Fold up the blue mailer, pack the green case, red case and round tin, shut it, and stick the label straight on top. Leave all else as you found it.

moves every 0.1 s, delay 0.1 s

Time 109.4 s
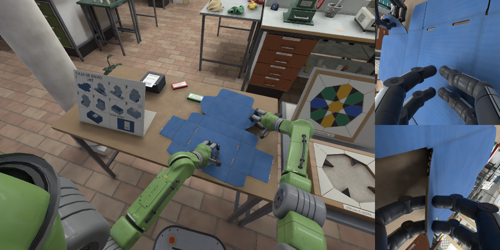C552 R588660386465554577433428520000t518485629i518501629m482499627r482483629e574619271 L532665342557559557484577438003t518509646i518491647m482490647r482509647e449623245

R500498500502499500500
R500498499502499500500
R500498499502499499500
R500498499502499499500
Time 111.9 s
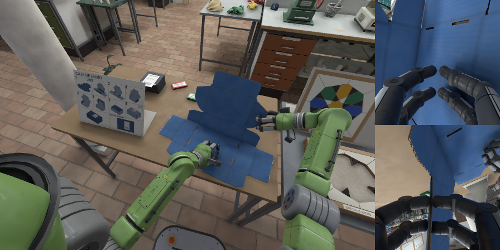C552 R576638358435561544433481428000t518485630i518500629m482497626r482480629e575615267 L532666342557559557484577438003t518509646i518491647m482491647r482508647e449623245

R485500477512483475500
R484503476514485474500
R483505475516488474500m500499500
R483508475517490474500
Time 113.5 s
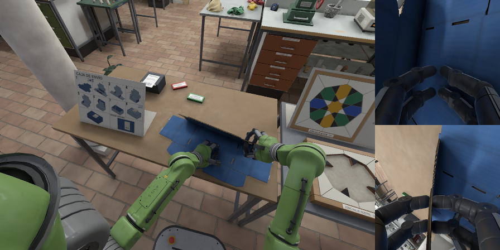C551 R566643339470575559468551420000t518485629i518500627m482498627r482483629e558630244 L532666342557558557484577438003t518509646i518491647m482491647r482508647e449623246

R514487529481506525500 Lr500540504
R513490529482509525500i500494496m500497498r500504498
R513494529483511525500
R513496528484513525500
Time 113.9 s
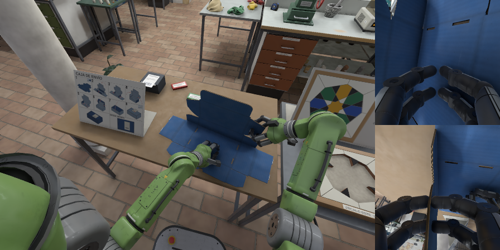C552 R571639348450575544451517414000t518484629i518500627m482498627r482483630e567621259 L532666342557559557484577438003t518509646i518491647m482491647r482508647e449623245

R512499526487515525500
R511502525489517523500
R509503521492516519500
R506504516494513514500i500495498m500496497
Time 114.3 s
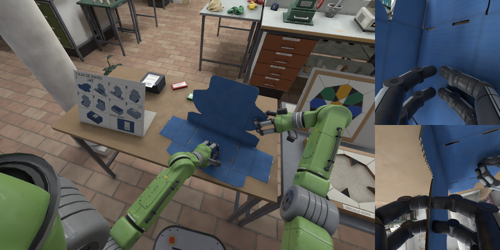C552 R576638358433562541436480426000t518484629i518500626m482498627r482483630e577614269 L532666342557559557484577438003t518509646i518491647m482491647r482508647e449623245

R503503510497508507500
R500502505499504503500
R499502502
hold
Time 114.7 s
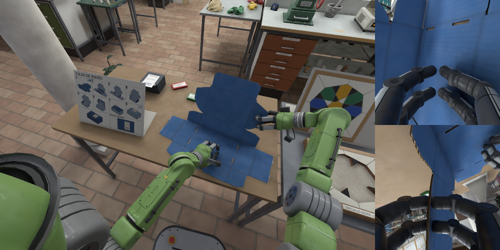C552 R578638362431556546431468436000t518484629i518500626m482498627r482483630e579613271 L532666342557559557484577438003t518509646i518491647m482491647r482508647e449623245

Rt500503499i500497499m500497497
R499502502499501501500t500501500i500499500m500499499r500501499
R500502503499502502500t500499500i500501500m500501500r500499500
R500502504499502502500m500501500r500498500
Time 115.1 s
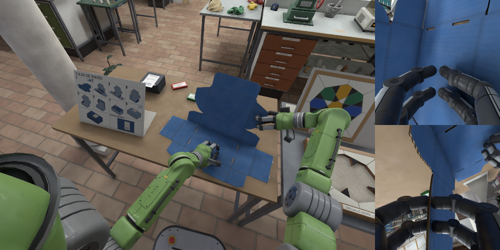C552 R578638363431555547430467437000t518484629i518500627m482499627r482482630e579613271 L532666342557559557484577438003t518509646i518491647m482491647r482508647e449623245

R501502504499502502500t500498500i500502500m500502500r500498500
R503500502499502502500t500497500i500503500m500503500r500497500
R506498500499502502500t500494500i500508501m500508501r500494500
R509495497499502501500t500491500i500520502m500520502r500489500
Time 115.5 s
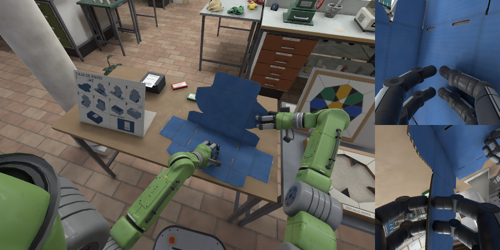C552 R578639363431554548430464439004t518482629i518502627m482501627r482480630e579613271 L532666342557559557484577438003t518509646i518491647m482491647r482508647e449623245

R513492495499502501500t500492501i500520503m500521502r500490500
R516489492t500496501i500515503m500517502
R518487490t500497501i500508502r500504500
R520486487r500505500
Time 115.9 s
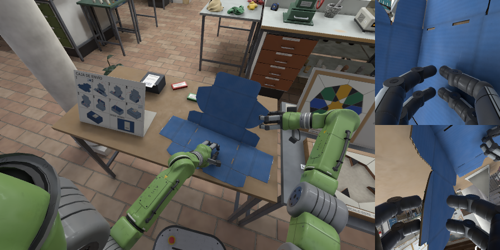C552 R584635360431554549429462441034t518472630i518522630m482522630r482469630e582611269 L532666342557559557484577438003t518509646i518491647m482491647r482508647e449623245

R519486488
R512492493r500497500
Rt500502500
R500501501t500504500i500499500m500499500r500501500
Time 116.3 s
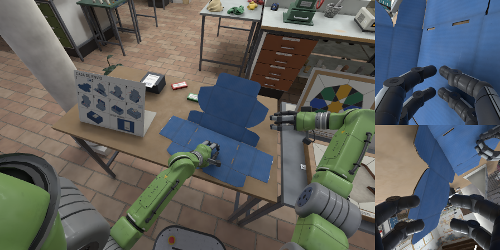C552 R590630356431554549429462441038t518471631i518524630m482524630r482472630e584609268 L532666342557559557484577438003t518509646i518491647m482491647r482508647e449623245

Rt500506499i500495499m500495499r500507499
Rt500503500i500501500m500501500r500504500
Ri500502500
R504505498500498497500t500493501i500509501m500509501r500493501 L499516496
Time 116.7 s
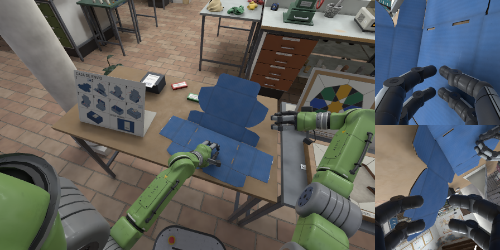C552 R590630356431554549429462441031t518476630i518523630m482523630r482476630e584609268 L532666342557559557484577438003t518509646i518491647m482491647r482508647e449623245

R510511493500493491500t500489505i500513507m500513507r500488507 L499511496
R516518487501488485500t500487510i500515513m500516514r500486513 L497509493e496505494
R521524482501484479500t500483514i500518514m500518514r500482514 L495509486
R523527479501482476500t500487511m500512509 L492511479r500535502
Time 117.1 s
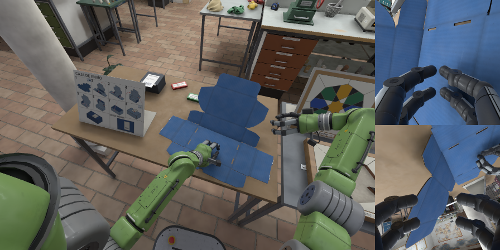C552 R594634352434561543431471434055t518465636i518536637m482536638r482464637e586608268 L532664341558559557484577438003t518509646i518491647m482491647r482513648e449623244

R524526478501481475500 L490512475r500532502
R521525480501482478500 L489513474r500529502
R517522484501485481500 L489513474r500527502
R511515489500490486500 L490514475r500525502
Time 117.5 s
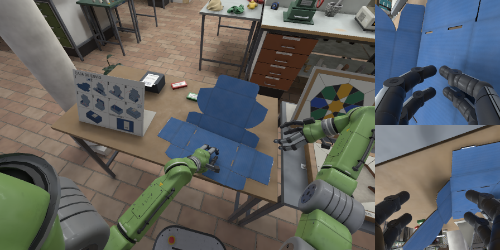C552 R605646342450582527447495415080t518452647i518548646m482548646r482452646e586610269 L529663332558558557484577438003t518509646i518491647m482491647r482516649e442621238

R505506494 L490513477r500524502
R500501498500499498500 L492513482r500524503
L494512489r500524503
hold
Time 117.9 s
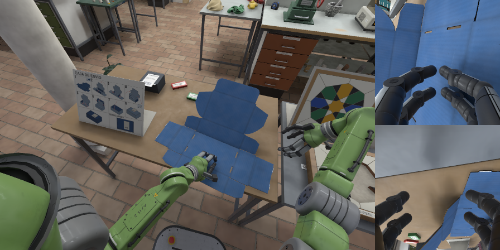C552 R608649340456587524452500412080t518452647i518548646m482548647r482452646e585612269 L527664326558558557484577438003t518509646i518491647m482491647r482512648e438620234

Lr500524503
Lr500524504
Lr500523504
Lr500523504
R498499499 Lr500523504
Lr500523504
R499499500 Lr500522504
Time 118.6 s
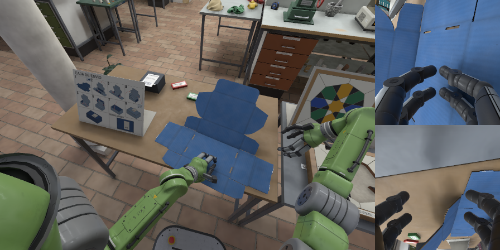C552 R607649340456587524452500412080t518452647i518548646m482548647r482452646e585612268 L526664325558558557484576437003t518509646i518491647m482491647r482510647e437621234

R499499500
hold
R499501502500500501500 L497509498499499500500r500522504e499504499
R499505514502500505500 L498503502499497500500
R498510527505500509500 L500498506499495500500
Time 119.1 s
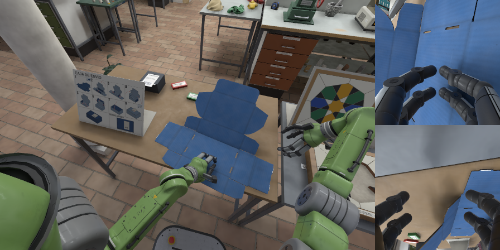C552 R607649341455586524452500412080t518452647i518548646m482548647r482452646e587611270 L526663326557559557485576437003t518509646i518491647m482491647r482510647e438621235

R498515538507500512500 L501503508500494500500r500519504
R496518544508500514500 L502511508500494500500r500513502
R491517544508501513500 L501519505r500508502
R484515542507501510500 L499523502r500509502
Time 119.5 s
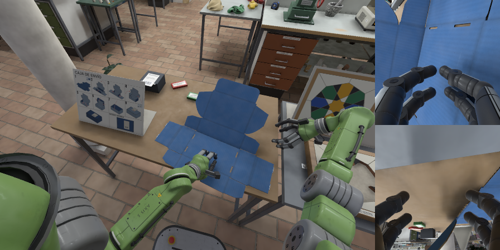C552 R606655358439573531453499412080t518452647i518548646m482548647r482452646e594608281 L527663329552559561490576435003t518509646i518491647m482491647r482515649e439622238

R472512537505501506500 L498521500r500512503
R463510533
R459508527500501499500 Lr500521505
R460505521500501497500 Lr500523506
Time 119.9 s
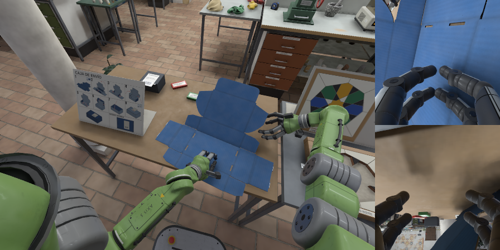C551 R593660372434567534453499412080t518452647i518548646m482548647r482452646e590606289 L528665329552559561490576435003t518509646i518491647m482489647r482503645e439622239

R465503508499501496500 Lr500525506
R469499496497501495500 Lr500526506
R472496489496500493500 Lr500527506
R473494487495500491500 Lr500529506
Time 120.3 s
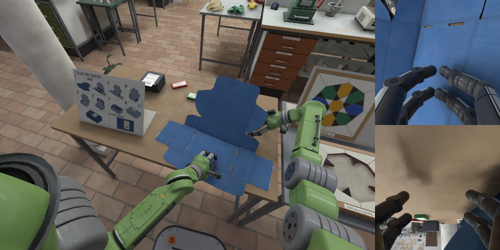C552 R581660375438571534452500412080t518452647i518548646m482548647r482452646e583612287 L528665329552559561490576435003t518509646i518491647m482489647r482503645e439622238

R474493486494500489500 Lr500530506
R475493485493499488500 Lr500531506
R478494485493499488500 Lr500532506
R482495486493500489500 Lr500533506
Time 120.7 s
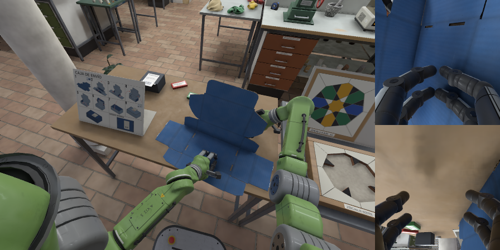C552 R570657368450582528452501412080t518452647i518548646m482548647r482452646e573618281 L528665330552559561490576436003t518509646i518491647m482489647r482504645e440622239

R487495486 Lr500533507
R490495486498499498500 Lr500534507
R491495484 Lr500535507
R491495483i500504500 Lr500536506
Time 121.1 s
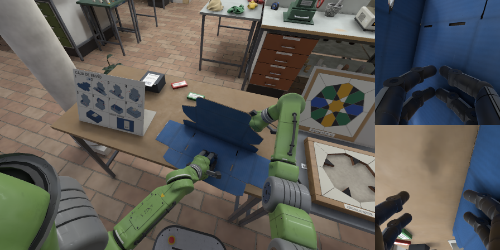C552 R564654361459588523452501412076t518452647i518545647m482548647r482452646e566619275 L528665330552559561490576436003t518509646i518491647m482490647r482505645e440622238

R490497482i500505500 Lr500536506
R490500483i500506500 Lr500536506
R491503484 Lr500537506
R492506486i500508499 Lr500538506
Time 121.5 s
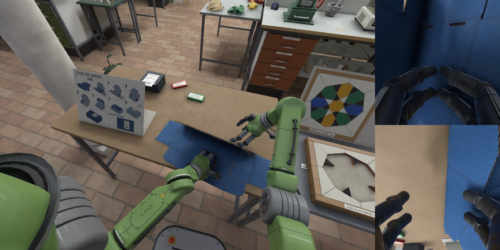C552 R560653353459588523453501412076t518452647i518544647m482548647r482452646e564622269 L528665330552559561490576436003t518509646i518491647m482490647r482506646e440622239

R493507489
R495508492i500510499 Lr500539505
R496509493i500514500
R496511494i500517500 Lr500539505
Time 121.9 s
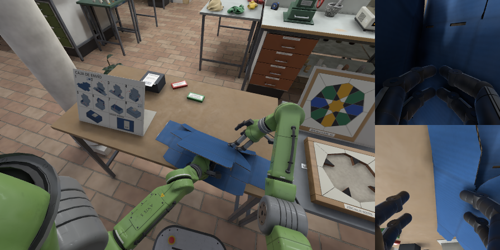C552 R558655349459588523453501412070t518452647i518538645m482548647r482452646e562623265 L528664330552559561490576436003t518509646i518491647m482490647r482506646e440622239

R496513494i500521500 Lr500539505
R497515495i500524500 Lr500540505
R498514496i500527500
Ri500530500
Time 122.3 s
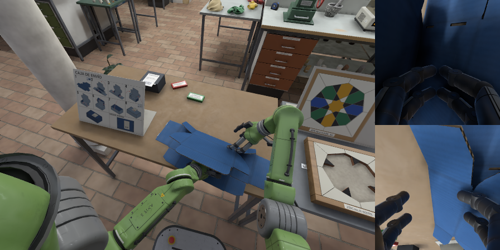C551 R557656348459588522453500412068t518452647i518536645m482548647r482452646e562624264 L528664330552559562490576436003t518509646i518491647m482490647r482507646e440622239

Ri500532500 Lr500541505
Ri500535499
Ri500537498 Lr500541504
R498514496i500539497 Lr500541504
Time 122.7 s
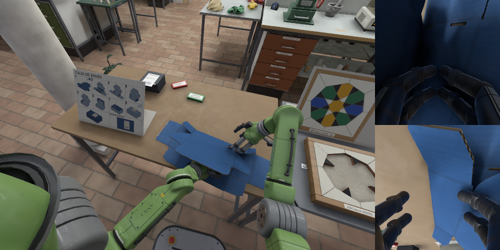C552 R557656348459588522453500412068t518452647i518537645m482548647r482452646e562624264 L528664330552559562490576436002t518509646i518491647m482490647r482507647e440622239

R497516496i500540497
R497517495i500541496 Lr500541504
R497519494i500542495
Ri500543495
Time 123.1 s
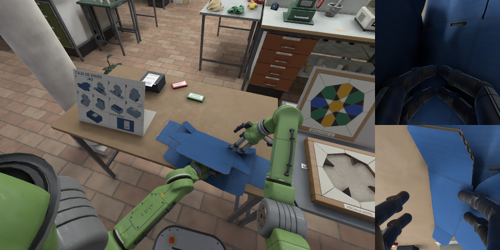C551 R557656348459588522453500412068t518452647i518536645m482548647r482452646e562624264 L528664330552559562490576436002t518509646i518491647m482490647r482507647e440622239

R497519495i500545494
Ri500546494 Li500499500
Ri500547493 Lr500541504
Ri500548492
Ri500549492 Lr500542504
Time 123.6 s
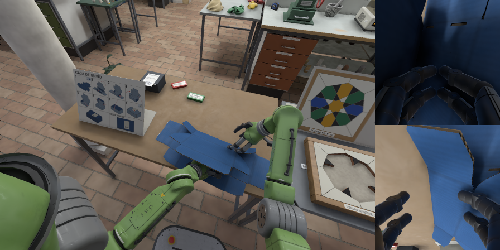C552 R557656348459588522453500412069t518452647i518537645m482548647r482452646e562624264 L528664330552559562490576436002t518509646i518491646m482490647r482507646e440622239

hold
Ri500550491
hold
Ri500551490
Ri500551490
hold
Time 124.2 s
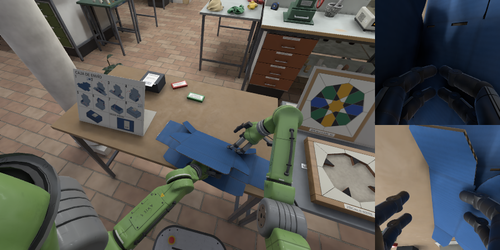C552 R557656348459589522453500412071t518452647i518539644m482548647r482452646e562624264 L528664330552559562490576436002t518509646i518491646m482490647r482508647e440622239

Lr500542504
hold
Li500498500
hold
hold
hold
Li500499501
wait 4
Li500501500
hold
hold
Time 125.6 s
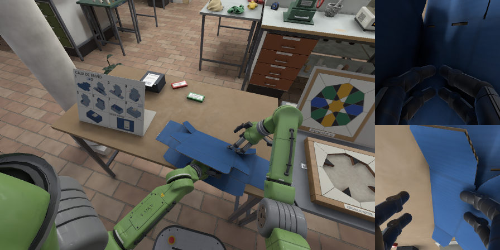C552 R557656348459589522453500412071t518452647i518539644m482548647r482452646e562624264 L528664330552559561490576436003t518509646i518490647m482490647r482508647e440622239

Li500501499
hold
hold
Li500499500r500542505
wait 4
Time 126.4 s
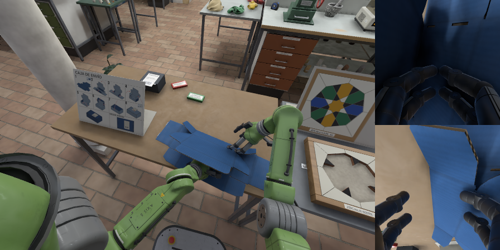C552 R557656348459589522453500412071t518452647i518539644m482548647r482452646e562624264 L528664330552559561489576436003t518509646i518490647m482490647r482509647e440622239

Li500498501
Lr500540503
hold
Lr500539503
hold
hold
hold
Li500499500r500539504
hold
hold
hold
hold
Lr500538504
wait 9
Lr500537503
hold
hold
Li500500499
Lr500539505
hold
hold
Li500499501
Lr500540505
hold
hold
Lr500540505
Lr500541505
hold
R497514495 Lr500541505
R498510498
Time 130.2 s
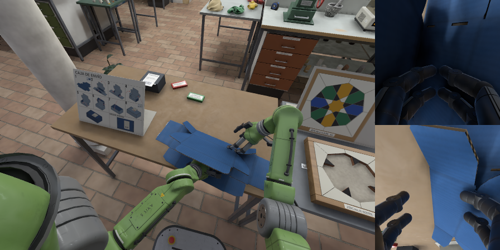C552 R557656348459589521453500412072t518452647i518540644m482548647r482452646e562624264 L528664330552559561489576436003t518509646i518491647m482490647r482509647e440622239

R500504505 L498518500
R502498512 Lr500540505
R503497514i500542490
R505497514i500530491
